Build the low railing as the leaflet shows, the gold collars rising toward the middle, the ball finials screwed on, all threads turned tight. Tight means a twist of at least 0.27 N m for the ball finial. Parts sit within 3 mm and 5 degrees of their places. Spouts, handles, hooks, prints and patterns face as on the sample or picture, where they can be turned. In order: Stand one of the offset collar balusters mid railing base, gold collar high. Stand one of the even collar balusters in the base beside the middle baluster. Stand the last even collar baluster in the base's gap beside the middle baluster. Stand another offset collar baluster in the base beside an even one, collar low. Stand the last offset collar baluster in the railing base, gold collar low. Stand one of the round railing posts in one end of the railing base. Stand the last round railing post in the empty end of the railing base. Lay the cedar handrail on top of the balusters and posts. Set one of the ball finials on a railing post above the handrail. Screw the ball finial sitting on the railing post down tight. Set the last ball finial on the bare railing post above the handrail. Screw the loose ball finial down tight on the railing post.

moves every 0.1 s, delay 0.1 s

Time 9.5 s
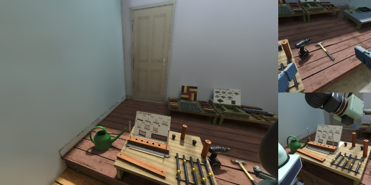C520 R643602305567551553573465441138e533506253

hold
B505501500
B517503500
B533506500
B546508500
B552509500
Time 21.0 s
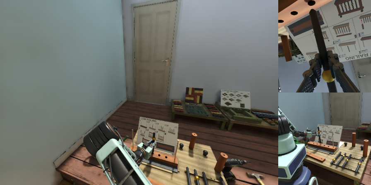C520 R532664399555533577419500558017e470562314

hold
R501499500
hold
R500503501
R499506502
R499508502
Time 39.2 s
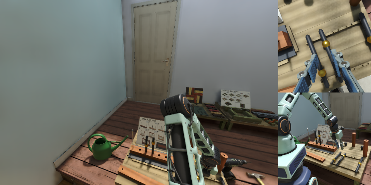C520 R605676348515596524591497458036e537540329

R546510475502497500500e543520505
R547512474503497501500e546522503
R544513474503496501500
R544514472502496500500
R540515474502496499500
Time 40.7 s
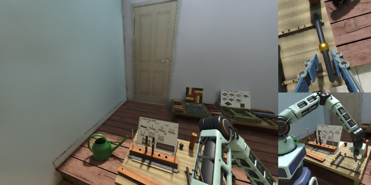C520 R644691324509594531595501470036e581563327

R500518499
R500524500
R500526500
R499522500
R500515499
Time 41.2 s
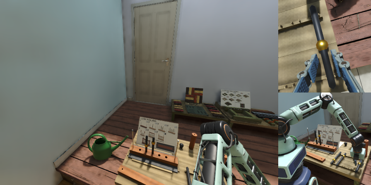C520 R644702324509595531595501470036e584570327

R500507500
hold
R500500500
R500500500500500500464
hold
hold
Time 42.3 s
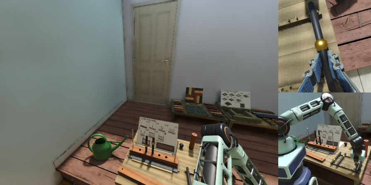C520 R644705324509594532595501470017e585573327

R500499500
R500490500
R499481500500501500500
R495479503501505504500
R491483506502509509500
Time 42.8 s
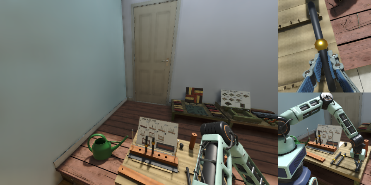C520 R644700324509594531595501468017e583568327

R486485509503512512500
R481487511504513512500e496491499
R477489513504514512500
R476490514504514512500
R475490515504514513500
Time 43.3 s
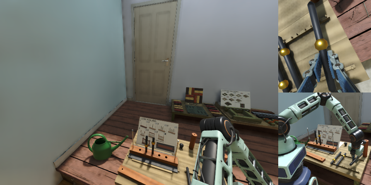C520 R634693330497593536582523447017e581562326

R474490515504513513500
R474490515504513512500
R474490514503514512500
R474489514503514512500
R474490513504513512500
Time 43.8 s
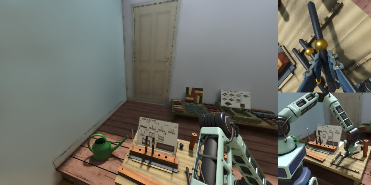C520 R621688337488589544560541432017e578557325

R474490513504513512500
R474490513503514513500
R473489514503514513500
R473489513503513513500
R475489512503513513500
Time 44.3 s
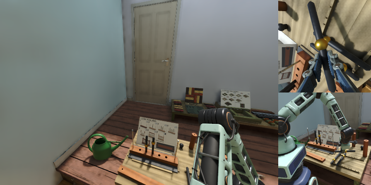C520 R607682344481583553530556423017e575551324

R476489512503513513500
R475488512503513513500e493492498
R475488512503513513500
R475488513503513513500
R476488513503513513500
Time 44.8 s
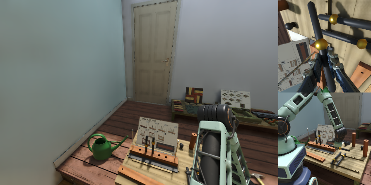C520 R593676351476574562495563423017e572546322

R477488513503512513500
R477488513503512513500
R477487514503512514500
R478487515503512514500
R478488515503512514500
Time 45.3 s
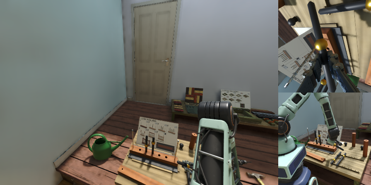C520 R581669359475565572462562431017e569541320

R478488516503512514500
R478488517503512514500
R478489518503512514500
R479489518503511514500
R479489519503511515500
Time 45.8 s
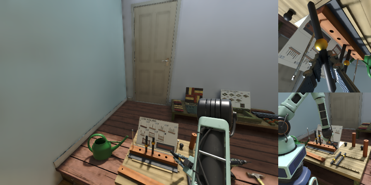C520 R569663368478555581432550447017e566539319

R480490520504512515500
R480491521504512514500
R480492521503511513500
R481492521503511514500
R482494521504512514500
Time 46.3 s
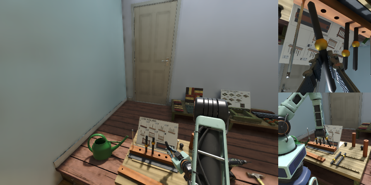C520 R557657380484544588410530469017e562539322

R482496522504512514500
R484498522503512513500
R486499521503512513500
R489503517502510511500
R493506512502508509500
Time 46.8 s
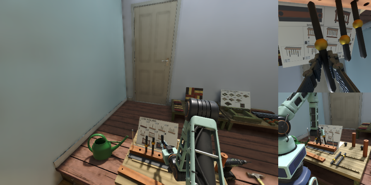C520 R548656392495535593401506492017e558544327

R497507507502505506500
R499508503
R500505501500500501500
hold
hold
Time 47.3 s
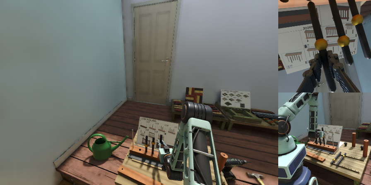C520 R547659395498533594400499498017e559549330

hold
R500501500
R500502500
R500505500
R500507500
R500510500
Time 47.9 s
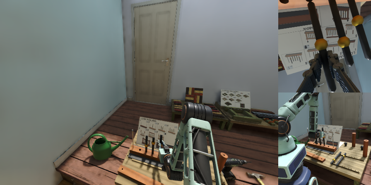C520 R547660395498533594400499498017e559550331

R500513500
R500515500
R500515500
R500513500
R500510500
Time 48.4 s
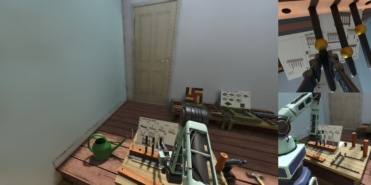C520 R547667395498533594400499498017e560557335

R500506500
R500504500
R500502500
hold
hold
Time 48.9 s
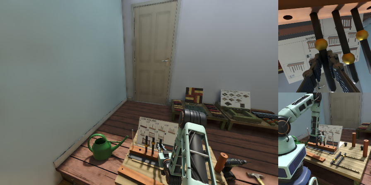C520 R547671395498533594400499498017e560560336

R500501500500500500519
hold
hold
hold
hold
hold
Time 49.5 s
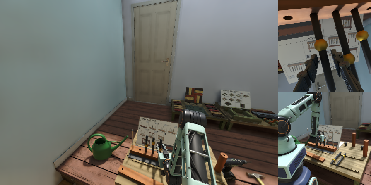C520 R547671395498533594400499498036e560561336

R500498495
R500495486
R502492478497501500500
R504490474494502500500
R508494476489502501500
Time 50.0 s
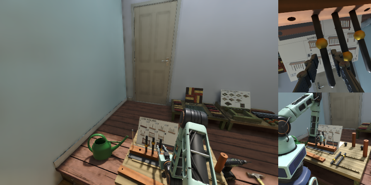C520 R547669389499535594400499499036e561558335

R514502481485503502500
R519507486483504502500
R521511488481504502500
R521512489481504501500
R521512488481505501500
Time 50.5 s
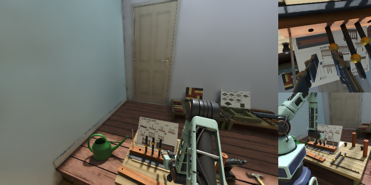C520 R555670379502559581400497505036e560541324

R521513488481505501500
R521513488482504502500
R521512487482504502500
R521511486481504502500
R520511485481504502500
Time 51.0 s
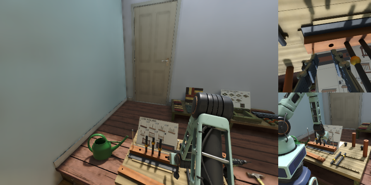C520 R566677373506583556401497514036e559533317

R521510485481504503500
R522509484481504503500
R522508484482503503500
R523508483482503504500
R523508483481503505500
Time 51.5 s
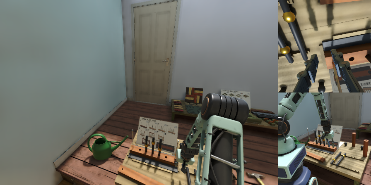C520 R578682365504597524402499522036e567534313

R523508483481503505500
R522509484482503504500
R520510486483503504500
R517511488485502504500
R512511492488502502500
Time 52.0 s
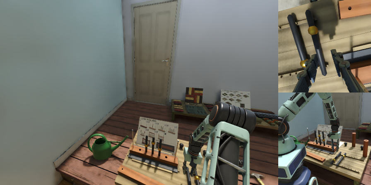C520 R590687356496599490404498528036e578544316

R506509495492502501500
R502506498495501500500
R501503499498500500500
hold
hold
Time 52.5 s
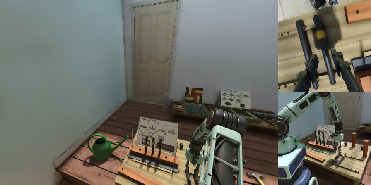C520 R594691354492597476405500530036e580552321

R500508501
R500518501
R500525500
R500526500
R500522500
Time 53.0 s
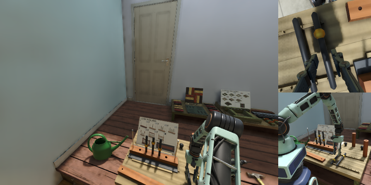C520 R594697354492597476405500530036e581557323

R500515500
R500507500
hold
hold
R500500500500500500464
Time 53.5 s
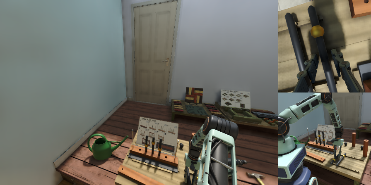C520 R593704354492597477405500530036e582563325

hold
hold
hold
hold
hold
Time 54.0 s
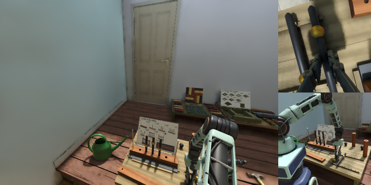C520 R593704354492597476405500530017e582563325

hold
hold
R500498500
R501490501
R499481501501500500500
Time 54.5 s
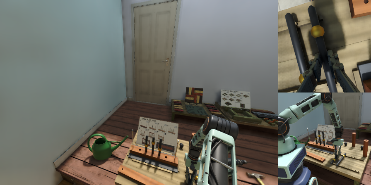C520 R593704354492597477405500530017e582562325

R492476500506499499500
R485475500512497497500
R478475500515496497500
R473476501516496497500
R472478503516495498500
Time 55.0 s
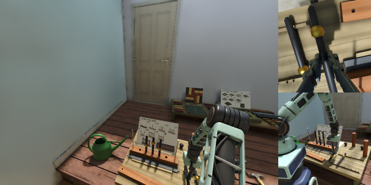C520 R586691354497600495403498526017e578546318

R472479505517495498500
R475481506517496498500
R477482508517496498500
R480483510517497497500
R483483512518498497500
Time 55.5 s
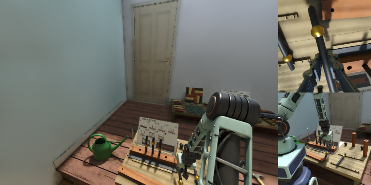C520 R571680358502595531401497517017e565529309

R486484515518498498500
R489484516518498498500
R492484518517499498500
R494484520518501497500e495505509
R496486522518501497500e496510514
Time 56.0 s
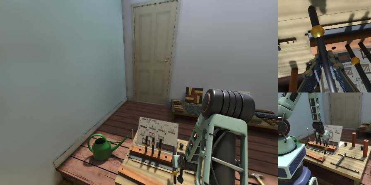C520 R566672366505582558401496514017e562528309

R497486523518502497500e499514517
R497486523518502497500e502518518
R496486523518503497500
R495488523518503496500
R495489523518503496500
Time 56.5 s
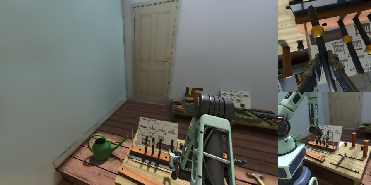C520 R564664378512558581401497517017e562535318

R493491522518503496500
R493494521517503496500
R494498517515502496500
R496502512512501497500
R497506507508500498500
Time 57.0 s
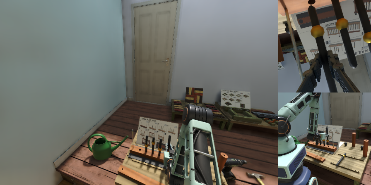C520 R561662389520530593402499521017e561552331

R499508503
hold
R500501500500500500500
hold
hold
hold
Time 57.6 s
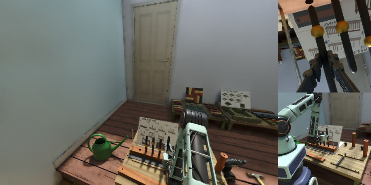C520 R560664390520525595402499521017e562561336

R500501500501500500500
R501503500
R501505500
R500507500
R500510500
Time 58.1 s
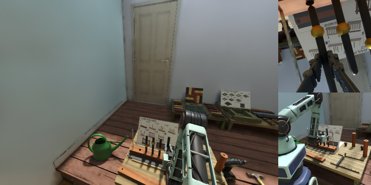C520 R561666390520524595402499521017e562563337

R500513500
R500515500
R500515500
R500513500
R500510500
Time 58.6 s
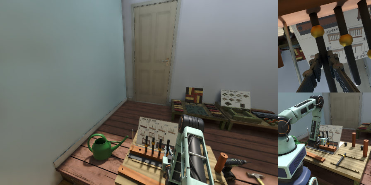C520 R561674390520524595402499521017e562572340

R500506501
R500504501
R500502500
hold
hold
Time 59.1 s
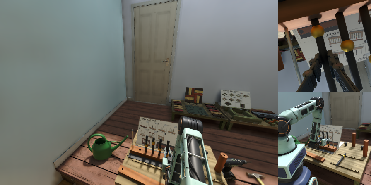C520 R561676390520524595402499521017e563574340

R500501500500500500519
hold
R500500501
hold
R500499499
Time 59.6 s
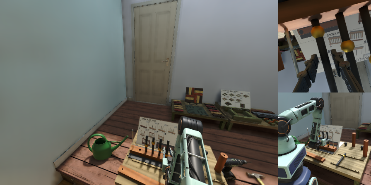C520 R561676391520524595402499521036e563574340

R498497491
R497495481
R499493472497500501500
R505494467492500502500
R518500467488499504500
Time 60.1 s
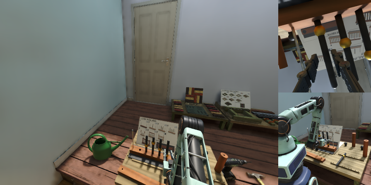C520 R560673381520528594402498521036e563572340

R530507470485498506500
R536512472484498507500
R537514472483498507500
R534513474482498507500
R532512475482499506500
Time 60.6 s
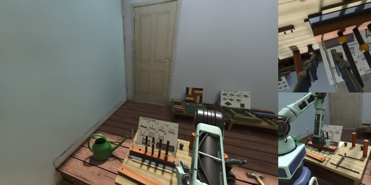C520 R576678365512555583402493519036e572556329

R530510476482501505500
R529509476481502504500
R527508476481502503500
R526508476482503502500
R526508477481504501500
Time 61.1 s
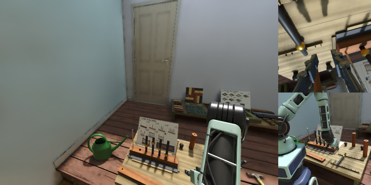C520 R592683352507580560403492523036e574542317

R525509479481503500500
R521510482484502500500
R517511485487503500500
R511511491490502501500
R505510496493501501500
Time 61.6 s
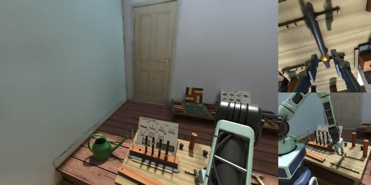C520 R603689342509594534404498530036e576538311

R503506498
R500502500499500500500
hold
hold
R500508500
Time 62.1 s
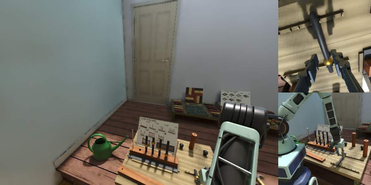C520 R605691342508595529405499530036e579539310

R500518500
R500525500
R501526500
R500521500
R500515500
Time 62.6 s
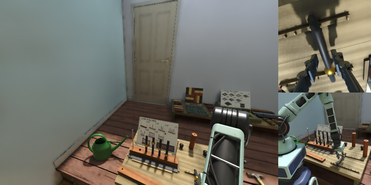C520 R605702341508595529405499530036e580548317

R499508500
R500502500
hold
R500500500500500500464
R500500500
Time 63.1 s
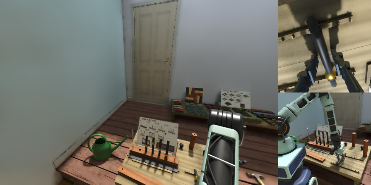C520 R605704342508595529405499530036e580552321

hold
hold
hold
hold
R500498500
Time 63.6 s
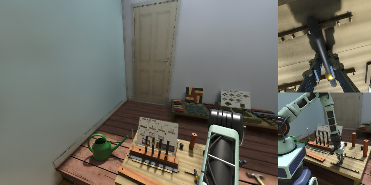C520 R605705342508595529405499530017e580552321

R500490500
R499482500
R496480502502505504500
R492482506503510509500
R488485509504513511500
